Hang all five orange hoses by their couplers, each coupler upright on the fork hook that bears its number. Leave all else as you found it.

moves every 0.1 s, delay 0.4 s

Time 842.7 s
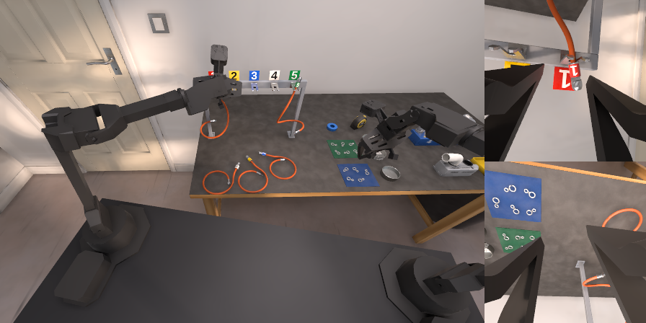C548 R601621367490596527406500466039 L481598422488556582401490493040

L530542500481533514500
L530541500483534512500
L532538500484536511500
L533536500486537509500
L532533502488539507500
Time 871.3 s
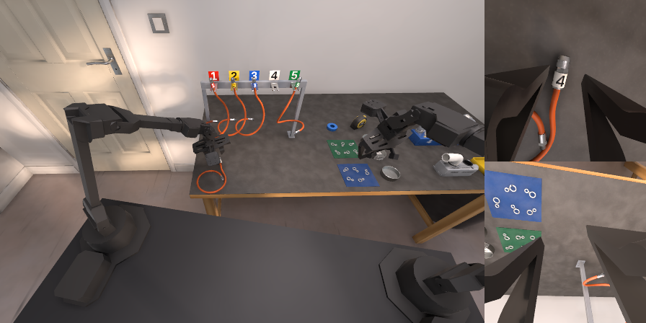C548 R602621367490596527406500466039 L476668408519595525592474529031

hold
hold
L505494508502500497495
hold
L505494507502500498477
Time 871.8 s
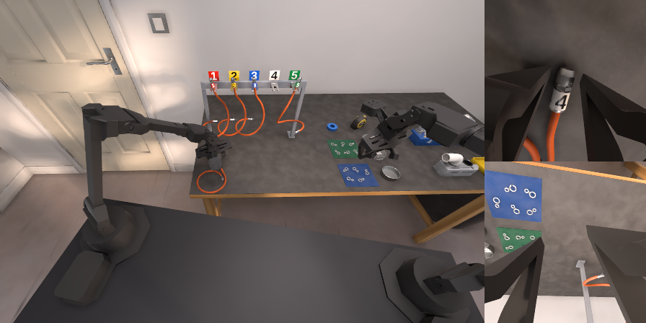C548 R602621367490596527406500466039 L477675410518595525592474530028

hold
hold
hold
hold
hold
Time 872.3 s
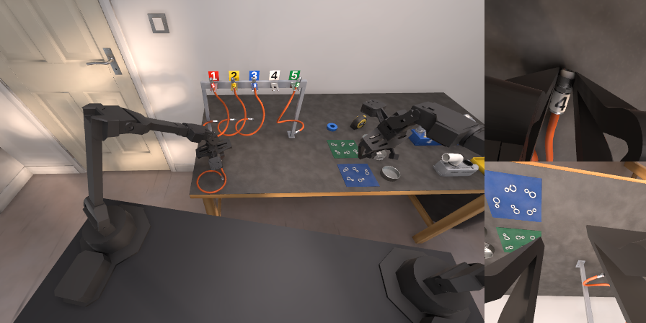C548 R602621367490596527406500466039 L477676411519595525592474530014

L506480504503499498500
L508465503504499498500
L512447502507499498500
L519428504511499498500
L527414508517498498500
L533406511521496497500
L539400512526495495500
L543399512529494493500
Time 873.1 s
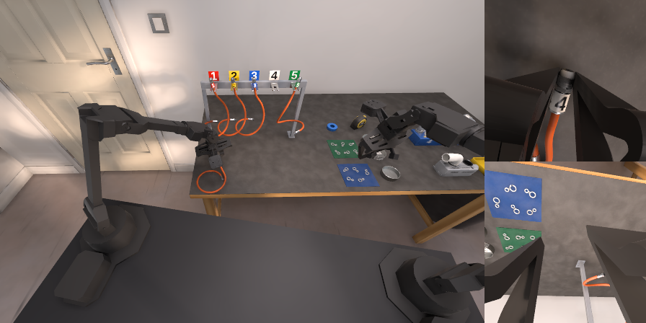C548 R602621367490596527406500466039 L477672410517595525592475531014

L549403510530494490500
L553408507531496488500
L556411505533499488500
L558413505535502489500
L560420507539506495500
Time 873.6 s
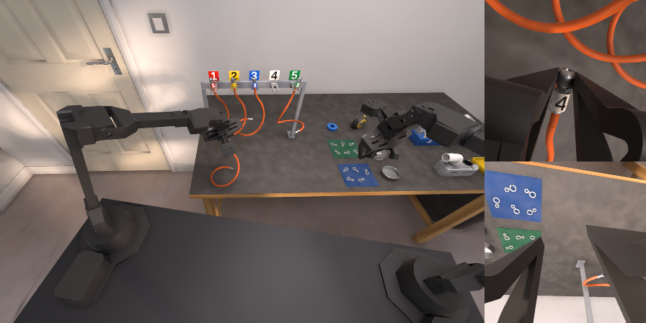C548 R602621367490596527406500466039 L489642413514585551589466531014

L559429510542509502500
L553437512544511509500
L547444512545510514500
L541449513545509518500
L538452513544508520500
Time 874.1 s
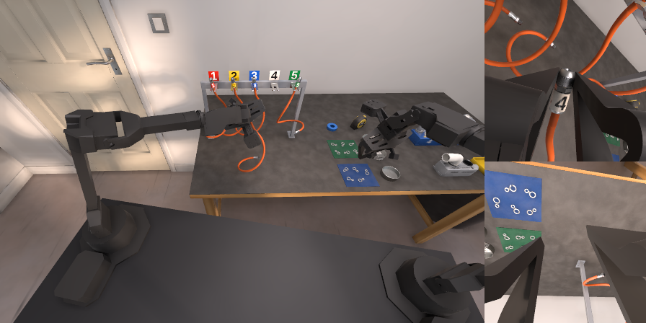C548 R602621367490596527406500466039 L510615416521554582585448512014

L533456515540507520500
L528461517535505518500
L519466521527503512500
L509471525519501507500
L502475521512500503500
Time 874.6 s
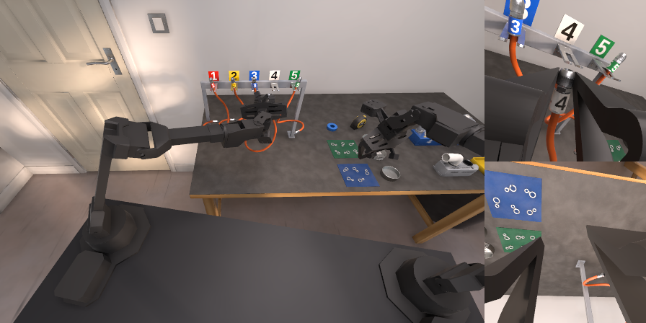C548 R602621367490596527406500466039 L527600422527508596594475476014

L498477514
hold
hold
hold
hold
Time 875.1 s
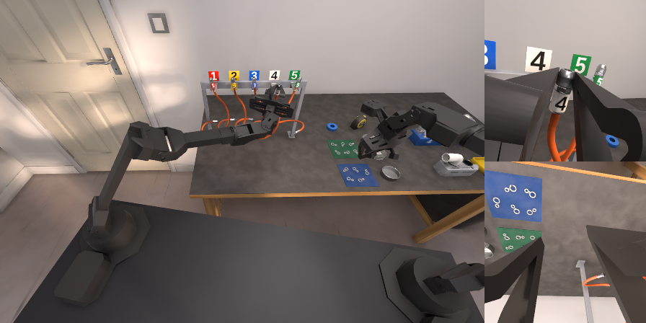C548 R602621367490596527406500466039 L534596429531487594595499468014

hold
hold
L499482501
L499482506502500498500
L498483512502499499500
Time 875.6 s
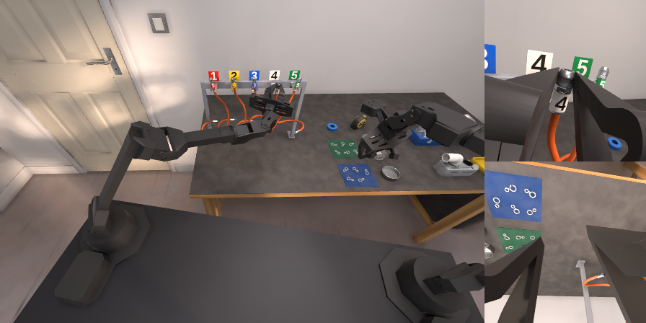C548 R602621367490596527406500466039 L534595429531487594595500468014

L497484516
L495484518
L494484518
L495483518502499497500
L496482519
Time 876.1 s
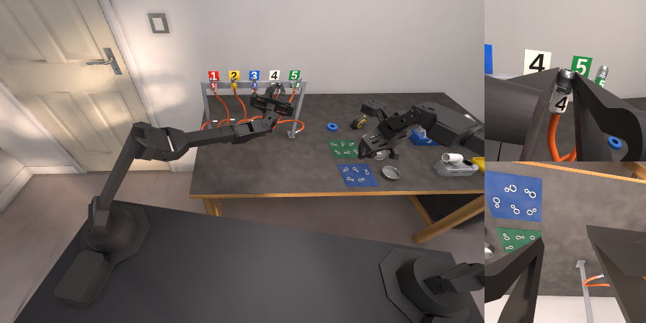C548 R602621367490596527406500466039 L535595431532487594595501468014

L495483523
L494486525
L493490525503499497500
L493497520502499498500
L491500515
